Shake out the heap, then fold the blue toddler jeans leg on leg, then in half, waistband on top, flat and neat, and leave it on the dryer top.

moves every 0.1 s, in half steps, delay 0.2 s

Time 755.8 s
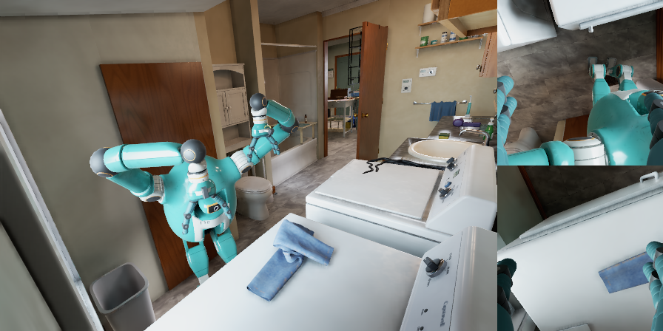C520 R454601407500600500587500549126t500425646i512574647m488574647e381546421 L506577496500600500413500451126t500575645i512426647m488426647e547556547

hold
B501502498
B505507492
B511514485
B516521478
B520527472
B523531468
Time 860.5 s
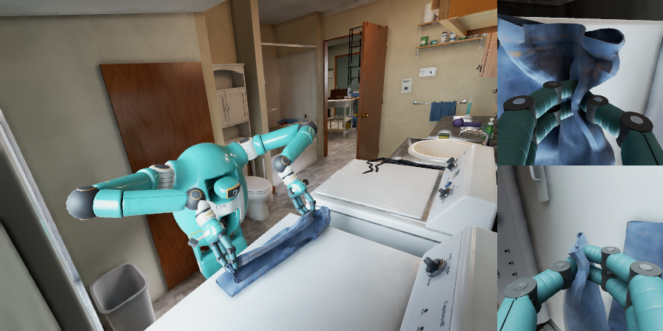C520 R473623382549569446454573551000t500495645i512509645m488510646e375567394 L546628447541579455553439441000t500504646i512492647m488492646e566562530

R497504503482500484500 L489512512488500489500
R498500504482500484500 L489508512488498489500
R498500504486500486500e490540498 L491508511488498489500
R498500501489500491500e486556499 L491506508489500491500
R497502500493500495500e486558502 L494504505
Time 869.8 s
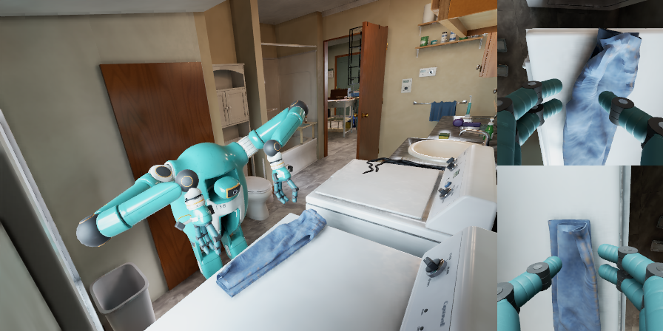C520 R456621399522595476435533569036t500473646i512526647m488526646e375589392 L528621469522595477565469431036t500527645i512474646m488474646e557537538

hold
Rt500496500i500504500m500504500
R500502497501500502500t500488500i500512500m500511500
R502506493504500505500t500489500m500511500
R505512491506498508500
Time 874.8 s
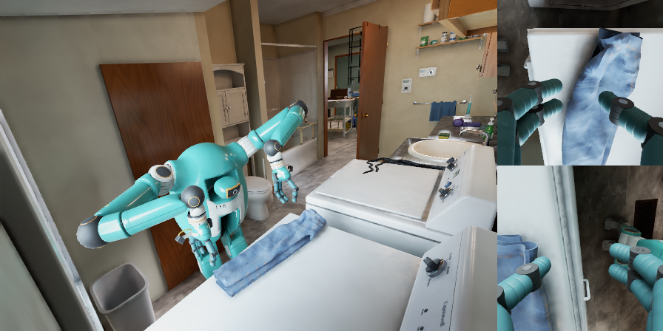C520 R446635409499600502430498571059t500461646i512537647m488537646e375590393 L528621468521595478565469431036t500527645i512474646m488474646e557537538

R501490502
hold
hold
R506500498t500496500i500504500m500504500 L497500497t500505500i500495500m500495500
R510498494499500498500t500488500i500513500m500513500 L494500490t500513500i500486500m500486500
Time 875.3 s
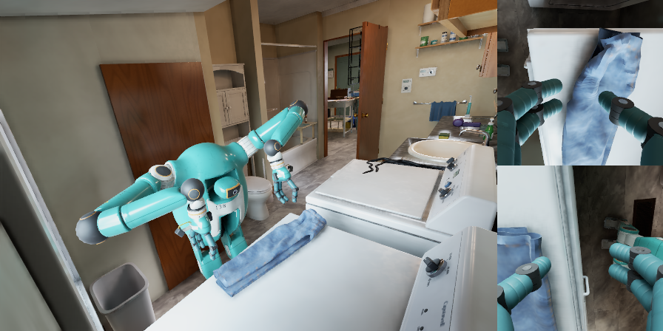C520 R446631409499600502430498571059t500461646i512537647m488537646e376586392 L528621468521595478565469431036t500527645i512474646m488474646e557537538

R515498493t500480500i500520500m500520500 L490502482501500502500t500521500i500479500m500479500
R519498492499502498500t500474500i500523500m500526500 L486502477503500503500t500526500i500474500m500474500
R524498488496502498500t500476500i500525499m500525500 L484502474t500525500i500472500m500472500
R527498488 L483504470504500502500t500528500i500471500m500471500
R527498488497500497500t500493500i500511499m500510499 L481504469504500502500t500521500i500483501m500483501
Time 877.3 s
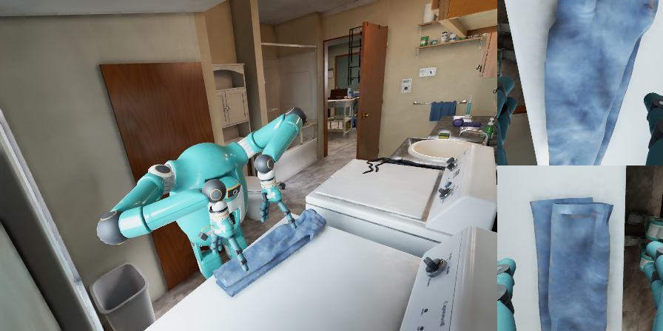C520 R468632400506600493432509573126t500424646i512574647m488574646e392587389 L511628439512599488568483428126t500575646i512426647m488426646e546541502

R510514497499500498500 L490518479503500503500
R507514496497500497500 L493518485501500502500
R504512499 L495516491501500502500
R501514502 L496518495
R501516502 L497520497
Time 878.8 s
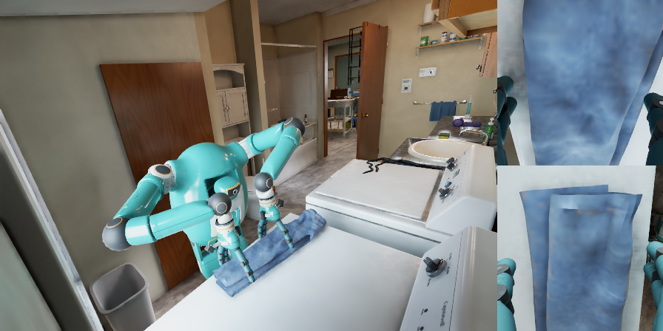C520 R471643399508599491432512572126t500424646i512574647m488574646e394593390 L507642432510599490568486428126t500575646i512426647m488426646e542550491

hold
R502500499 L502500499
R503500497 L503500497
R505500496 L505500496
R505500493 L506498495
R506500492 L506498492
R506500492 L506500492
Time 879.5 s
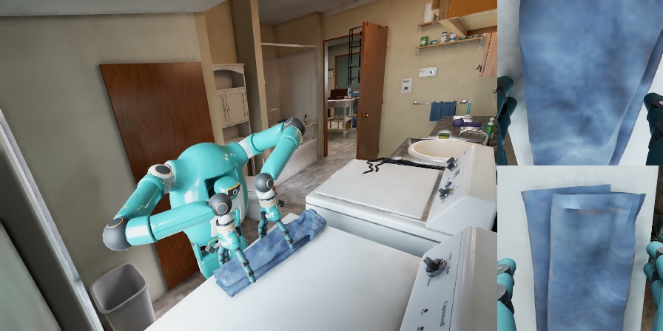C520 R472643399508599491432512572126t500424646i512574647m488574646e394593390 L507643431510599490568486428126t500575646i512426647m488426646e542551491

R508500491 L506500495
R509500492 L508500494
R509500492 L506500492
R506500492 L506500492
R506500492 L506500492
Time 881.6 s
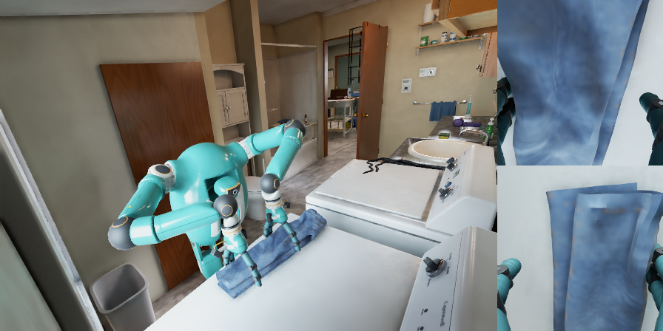C520 R477642393510599489432515571121t500430645i512569647m488569646e398592390 L512641426511599489568485428122t500570646i512431647m488432646e542552491

R494490505494500492500t500503500i500496500m500495500 L494490508491500492500t500496500i500505500m500505500
R495490507491500492500t500503500i500496500m500495500 L494490508491500492500i500505500m500505500
R495490507491500492500t500503500i500496500m500495500 L494490505491500489500t500497500i500505500m500505500
R495490507491500492500t500503500i500496500m500495500 L494488505490500488500t500497500i500505500m500505500
R494492505492500491500t500503500i500495500m500495500 L492490506487500487500t500496500i500505500m500506500
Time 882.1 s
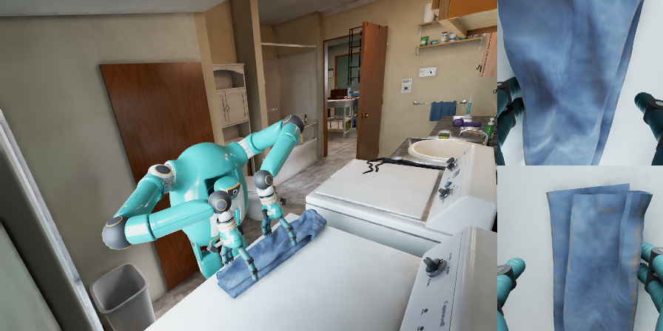C520 R476640395516597483433523570110t500435646i512562647m488561647e394591390 L511639428517597481567474430109t500565646i512438647m488439646e541547492

R494492505491500489500t500504500i500495500m500495500 L492490506487500487500t500496500i500505500m500506500e482474500
R492492506489500491500t500504500i500495500m500495500 L492492509488500489500t500496500i500505500m500506500e480476498
R492492506489500491500t500504500i500495500m500494500 L491490508488500489500t500496500i500505500m500506500
R495494507489500491500t500503500i500495500m500494500 L492494506487500487500t500496500i500505500m500506500
R495496507491500492500t500503500i500495500m500494500 L492496506487500487500t500496500i500505500m500506500
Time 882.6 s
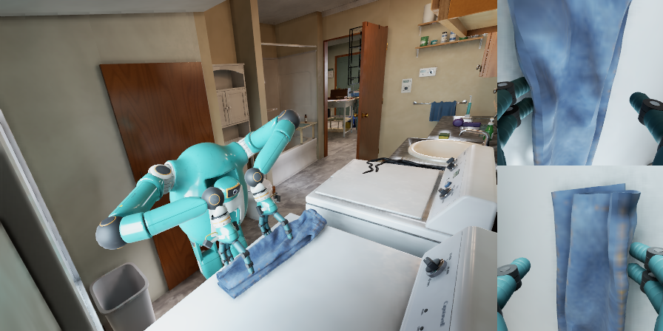C520 R475637396525594474435535568097t500441646i512555647m488554646e389591390 L509636430528591471563459434096t500560646i512445647m488447646e537541492

R492500506491500492500t500504500i500495500m500494500 L494496508489500491500t500496500i500505500m500506500
R492500506491500492500t500504500i500495500m500494500 L494498508491502489500t500496500i500505500m500506500
R495500507494500492500t500505500i500495500m500495500 L492500506491502489500t500495500i500505500m500505500
R495500507495500494500t500505500i500495500m500495500 L494500505491500492500t500495500i500505500m500505500
R495500504495500494500t500505500i500495500m500495500 L494500505493500495500t500495500i500505500m500505500
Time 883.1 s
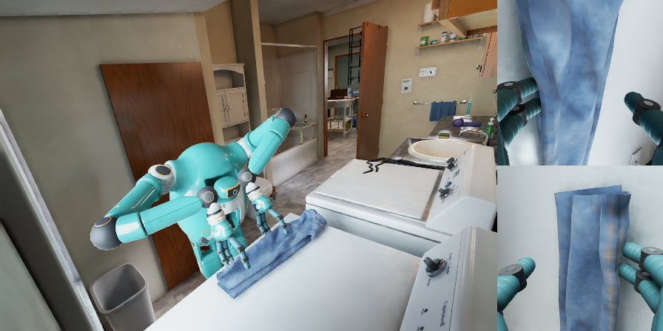C520 R473636398532588466439547564085t500446646i512548647m488546646e385591391 L507635431537584461558446439083t500554646i512452647m488455646e533539490

R495502504496500495500t500504500i500495500m500495500 L495502504495500494500t500495500i500505500m500505500e485496492
R495502504497500497500t500504500i500495500m500495500 L495502504496500495500t500496500i500505500m500505500e485496492
R495502504t500504500i500495500m500495500 L495502504t500496500i500505500m500505500
R497504503t500504500i500495500m500495500 L498506504t500496500i500505500m500505500
R498502504497500500500t500504500i500495500m500495500 L500504503499500498500t500496500i500505500m500505500
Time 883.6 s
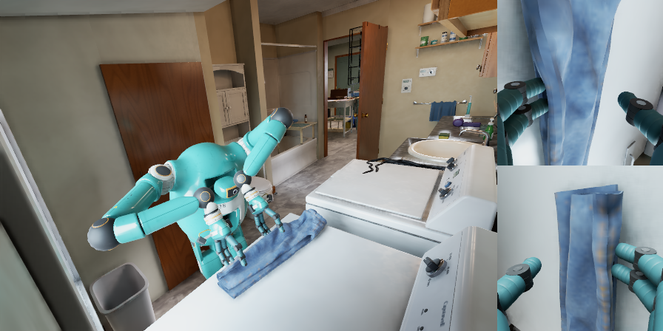C520 R472636399536585462441552562071t500452646i512542647m488539646e382592391 L506635433542579456554439442069t500547646i512459647m488462646e529538488

R498504504t500505500i500495500m500495500 L497504503t500496500i500505500m500505500
R497504503500500500500t500505500i500495500m500495500 L495504504t500495500i500505500m500505500
R495504504t500505500i500495500m500495500 L495504504t500495500i500505500m500505500
R497504505t500505500i500495500m500495500 L497504503t500495500i500505500m500505500
R497504503t500505500i500495500m500495500 L497504503t500495500i500505500m500505500
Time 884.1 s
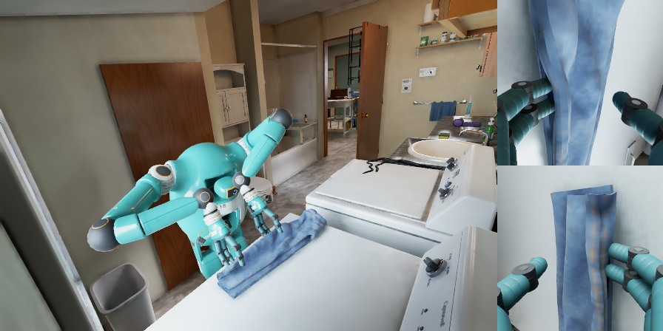C520 R471637400537585461441553561058t500458646i512535647m488533646e382593391 L505636434543578455554438443057t500541646i512466647m488469646e528539487

R497504503t500505500i500495500m500495500 L497504503t500495500i500505500m500505500
R495504504t500505500i500495500m500495500 L495504504t500495500i500505500m500505500
R497504505t500505500i500495500m500495500 L495504504t500494500i500505500m500505500
R497502505t500505500i500495500m500495500 L498504504t500494500i500505500m500505500
R495502504t500505500i500495500m500495500 L498504504t500494500i500505500m500505500
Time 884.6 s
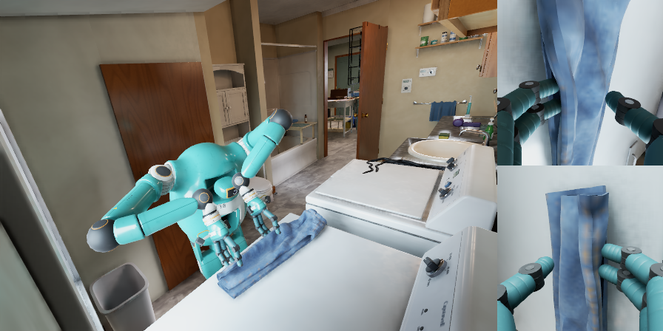C520 R470638401537585462441553561045t500465646i512528647m488526646e381594391 L504637434543579455554438443043t500534646i512472647m488475646e528540486

R497504503t500505500i500495500m500495500 L497504503t500494500i500505500m500505500
R497504503t500506500i500495500m500495500 L495504504t500494500i500505500m500505500
R495504504t500506500i500495500m500495500 L495504504t500494500i500505500m500505500
R495502504t500506500i500495500m500495500 Lt500494500i500505500m500505500
R497502505t500506500i500495500m500495500 L497504503t500494500i500505500m500505500
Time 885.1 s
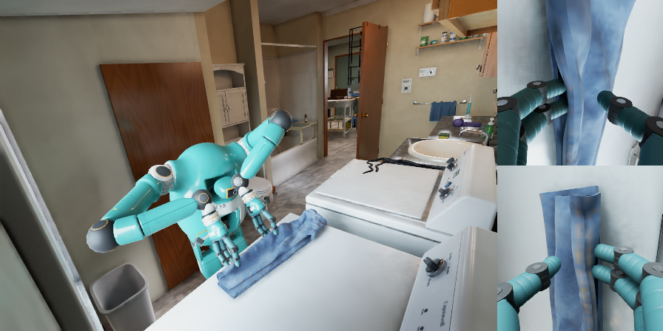C520 R469639402537585462441553561030t500473646i512521647m488519646e381594391 L503638435543578455554438443028t500525646i512479647m488482646e528540485

R498504504t500506500i500495500m500495500 L495504504t500494500i500505500m500505500
R497504503t500506500i500495500m500495500 L497504505t500494500i500505500m500505500
R495504504t500506500i500495500m500495500 L498504504t500494500i500505500m500505500
R495504504t500506500i500495500m500495500 L497504503t500494500i500505500m500505500
R495504504t500506500i500494500m500495500 L495504504t500494500i500506500m500505500
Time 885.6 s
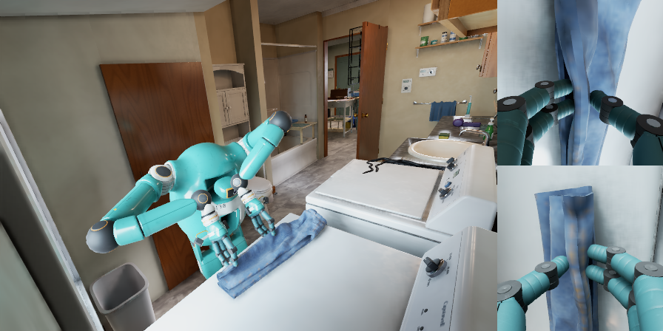C520 R468640403536585462441553561015t500481646i512514647m488512647e380595392 L502639436543578455554438443012t500517646i512486647m488489647e527541484

R495502504t500506500i500494500m500495500 L495504504t500494500i500506500m500505500
R497502503t500506500i500494500m500495500 L497504503t500494500i500506500m500506500
R498502501t500506500i500494500m500494500 L498502501t500493499i500506499m500506499
Rt500506500i500494500m500494500 Lt500492499i500507499m500506499
Rt500507499i500494499 Lt500494497i500504498
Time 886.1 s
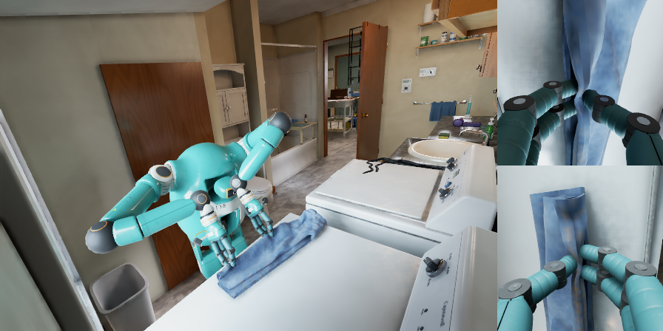C520 R467641404537585462441553561000t500490646i512507647m488506647e380595392 L502640437543579455554438443000t500510647i512493647m488494648e527542484

Rt500506498i500495498m500495498 Lt500488495i500508497m500510496
Rt500512495i500491496m500490496 Lt500483491i500512494m500515493
Rt500517492i500487494m500486494 Lt500482491i500513494m500515493
Rt500518491i500486493m500485493
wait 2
R502496499i500487494 L500496500
R502490499499500498500 L502492499499500498500
R505484496496500495500 L503486497497500497500e494486505
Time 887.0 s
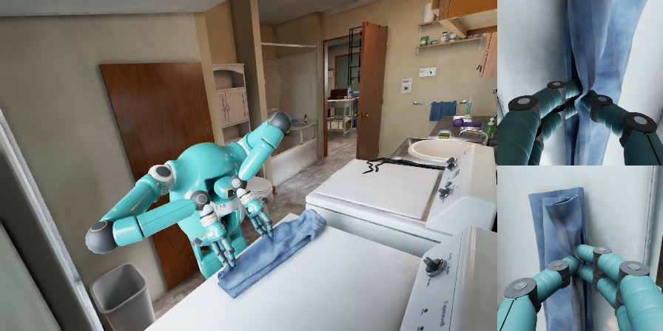C520 R467641404537585462441553561000t500492647i512504648m488504648e379595392 L501640437543579455554438443000t500508647i512496647m488495648e527542484

R505480493495500494500 L505482496495500497500e492484506
R506476492493500495500 L506478495493500495500
R509476492492500494500e503486497 L508476494495500494500
R509478492492500494500 L509476492495500494500
R508480491494500492500 L511476491495500494500
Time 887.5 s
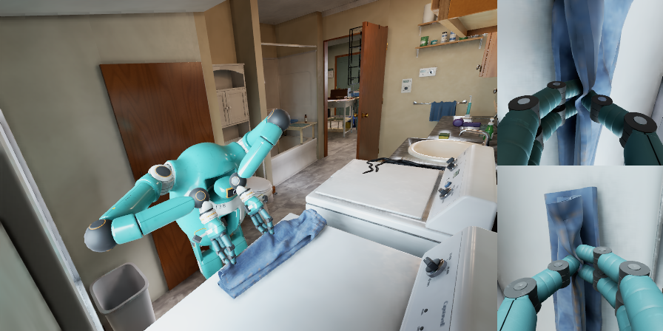C520 R468636403540582459443557559000t500492647i512504648m488504648e379593392 L502636436545576453552435445000t500508647i512496647m488495648e526539485

R509482489494500492500 L511476488493500495500
R509486489492500494500 L511478488493500495500
R512486490492500494500 L512482490495500494500
R512486490494500492500 L514482488495500494500
R511488488494500492500 L514482486493500495500
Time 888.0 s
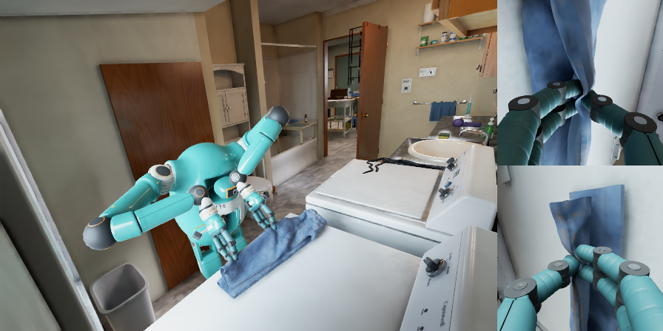C520 R471631400545576453447565555000t500492647i512504648m488504648e380591392 L505630434549571449548429448000t500508647i512496647m488495648e525536487

R511490488492500494500 L516484484493500495500
R514490488491500492500 L518484485495500494500e497490505
R514492488492500494500 L518484485495500494500
R511494488495500494500 L514486486496500495500
R509496489495500494500 L513490487496498495500
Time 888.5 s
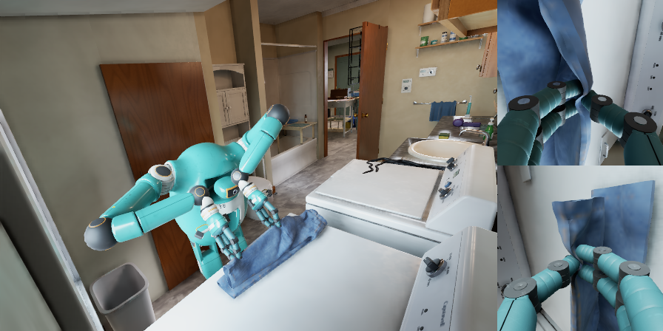C520 R475627397550569448452572550000t500492647i512504648m488504648e380592391 L510625430552565445545424452000t500508647i512496647m488495648e525534489

R508498491495502494500 L512492490
R506500495 L509496492496500498500
R503500497497500500500
hold
hold
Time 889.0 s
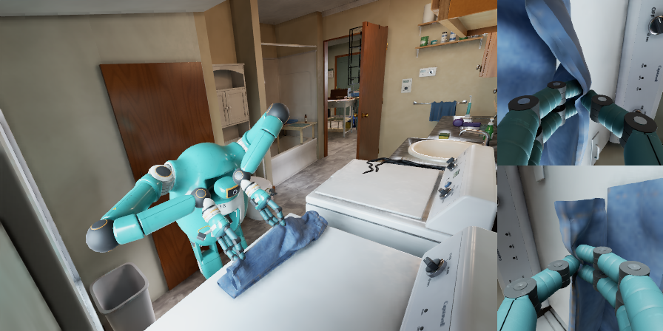C520 R477626394553565445456576547000t500492647i512504648m488504648e381594391 L513622426554561443542421455000t500508647i512496647m488495648e526533489

hold
hold
hold
hold
hold
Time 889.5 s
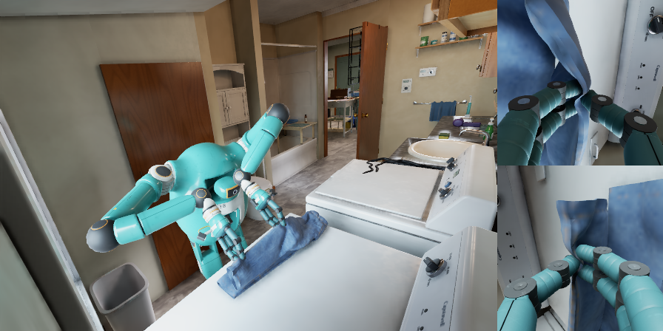C520 R477626394553564444455577546000t500492647i512504648m488504648e381594391 L513622426555561443542421456000t500508647i512496647m488495648e526533489

hold
R503500497499500498500 L502500499
R505502493 L505502496499500498500
R506504492497500497500 L506504492497500497500
R509504492496500495500 L505506493497500497500
R506506495496500495500 L505508496
R502508499 L502510499
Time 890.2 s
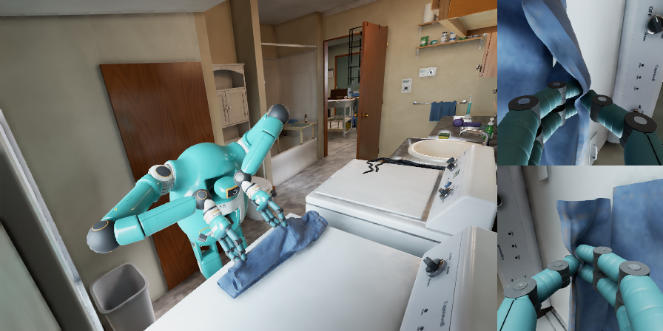C520 R479627393554562443457578545000t500492647i512504648m488504648e381595392 L514623425555560442541420457000t500508647i512496647m488495648e526534488

R498510501500500500500 L498512501
R497514503501500502500 L495516504
R495518504503500503500 L494520505501500502500e494508490
R495520504503500503500 L494522505e494508490
R494520505503500503500 L494520505501500502500
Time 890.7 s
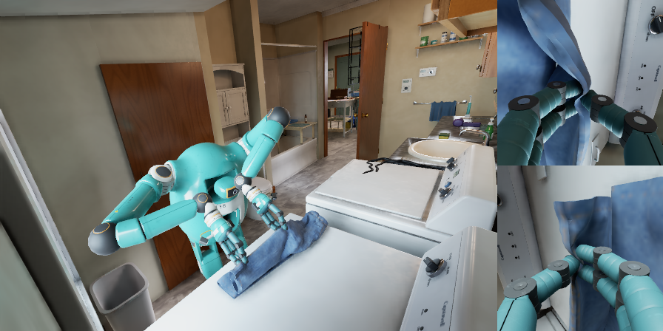C520 R479630393554562443457579545000t500492647i512504648m488504648e381597392 L514626425555559442541420457000t500508647i512496647m488495648e526537487

R494518505503500503500 L494520508503500503500
R494516505503500503500 L494518508
R494514505505500503500e499496498 L492516506504500502500
R494512505505500503500 L492516506505500503500
R494512505504500505500 L491516508504500505500
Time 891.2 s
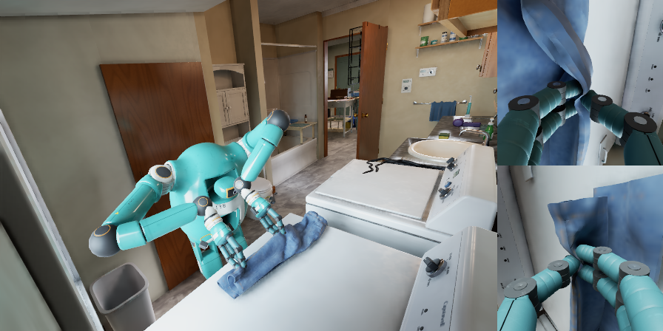C520 R477635394552565445455576547000t500492647i512504648m488504648e380599392 L512632427554562443542421455000t500508647i512496647m488495648e525540484

R492510506505500506500 L492512509503500503500
R492510509505500506500 L491512511504500505500
R492508506507500505500 L489514509504500505500e495502497
R492508506507500505500 L488514510504500505500
R491508508505500506500 L488512510505500503500
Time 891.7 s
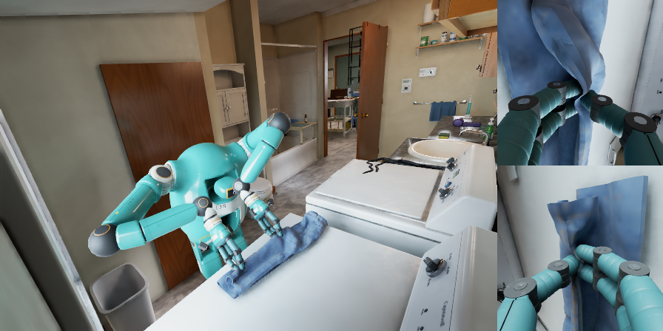C520 R475638396549570448452572550000t500492647i512504648m488504648e380598392 L509636430552566445545425452000t500508647i512496647m488495648e526542483

R489510509505500506500 L489512512505500503500
R492506506 L492508509503500503500
R495502504501500502500 L494506505
R498500501501500502500 L497502503
R500500500 L498500501
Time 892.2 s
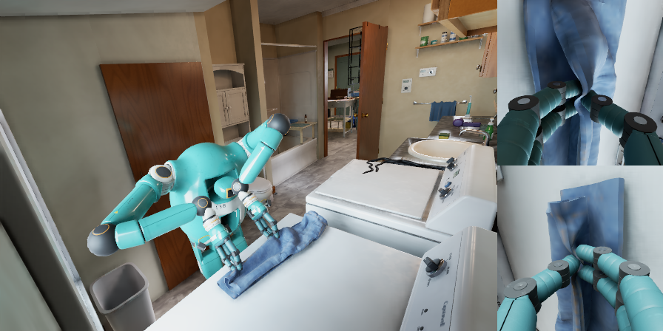C520 R473640398547574451449567553000t500492647i512504648m488504648e379598392 L507639432550569448547428450000t500508647i512496647m488495648e525543482

hold
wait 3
R498500501 L500500503501500502500
R500500503501500502500 L497500505503500503500
R498500504 L496500508503500503500
R498498504501500502500 L495500509505500503500
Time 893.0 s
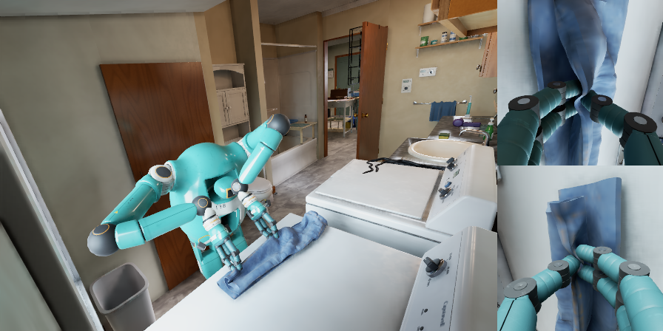C520 R473640399546574452449567554000t500492647i512504648m488504648e380598392 L506639433550569448548428449000t500508647i512496647m488495648e525543482

R500500506503500503500 L495500509505500503500
R500500506 L495500509504500505500
R498500504503500500500 L495500509
L495500507503500503500
R498500501501500502500
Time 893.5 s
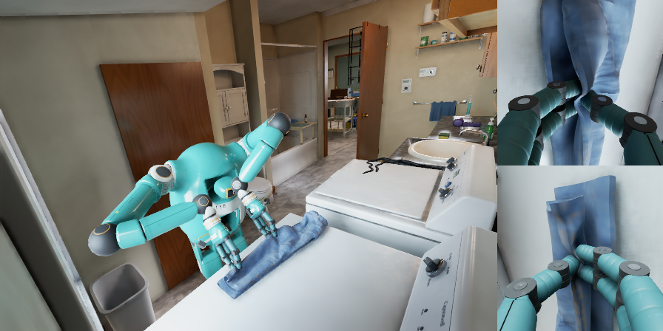C520 R472640400545576453447565555000t500492647i512504648m488504648e381598392 L505639435547573451550432447000t500508647i512496647m488495648e526542483

hold
hold
L501500502
Rm500486493 Lt500483492i500511495
R500498500t500510494i500494496m500493495 Lt500490494i500505496m500508495
Rt500498497i500506498m500506498 L500498500t500502498i500494499m500496498
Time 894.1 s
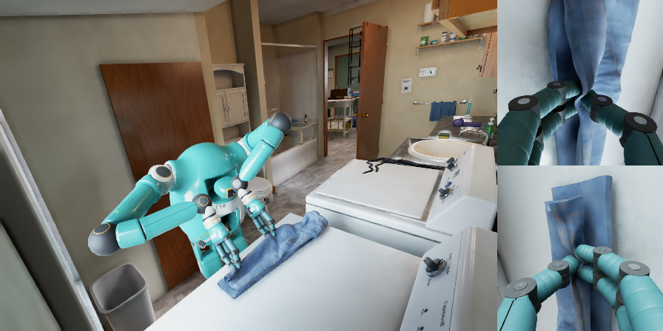C520 R472640400544577454447564555000t500492647i512504648m488504648e381597392 L504639436546574451551433446000t500508647i512496647m488495648e527542483

R500498500t500489499i500514499m500514499 Lt500511499i500486500m500487499
R500498500t500487499i500516499m500516499 L500496500t500513499i500485500m500486499
R500496500i500513500 Lm500488500
Rt500495500i500506500m500506500 Lt500505500i500495500m500494500
R498498501503500503500t500499500 L498498501503500503500m500498500
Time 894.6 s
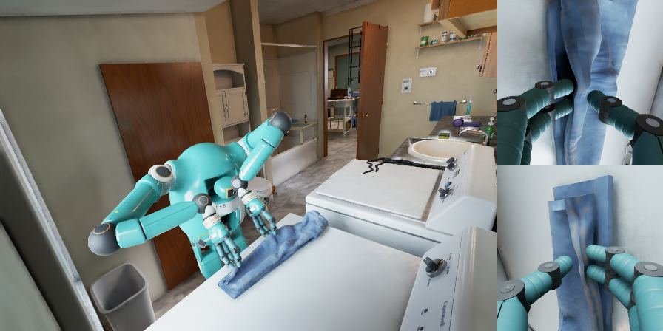C520 R472639400544577454447564555017t500482645i512516646m488516646e381597392 L504638436546574451551433446017t500518645i512484646m488484647e527542484

R495498504507500505500 L495498504507500505500
R495498507508500506500m500499500 L494498505507500505500t500499500m500501500
R492500509506500508500i500499500 L490500506506500508500
R489500512506500508500 L486498509506500508500e500492506
R486498514508500506500 L486498512508500506500e498490504
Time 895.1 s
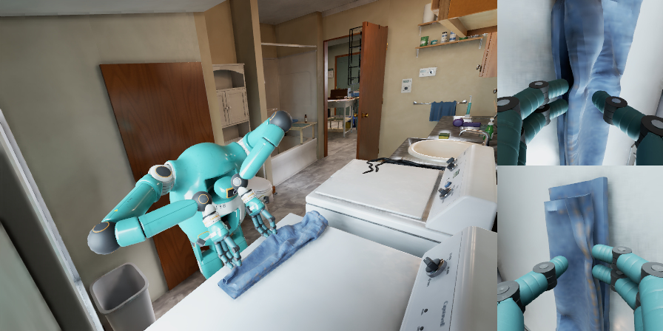C520 R471639401541580457445559558023t500479645i512520646m488520647e381596392 L503638437544578454553437443023t500521645i512480646m488480647e528541485

R485498513508500506500 L487500513507500505500e500494503
R483500511506500508500 L487500513505500506500e504496505
R486498509506500508500 L489496512506500508500
R488498507508500506500 L491498511508500506500
R488494505509500508500 L495494509508500506500
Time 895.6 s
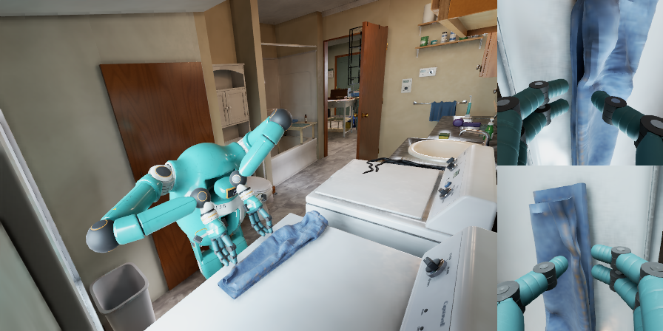C520 R467639405536586462441552562023t500479645i512519646m488519646e381594391 L499638440539583459557444440022t500520645i512480646m488481647e528539486

R490490503511500509500 L495490509509500508500
R490484501512500511500 L498484510511498509500
R488478502510500512500 L498476510509498511500
R488470502509500511500 L499470511509500511500
R489466499511500509500e500468500 L501466510511500509500
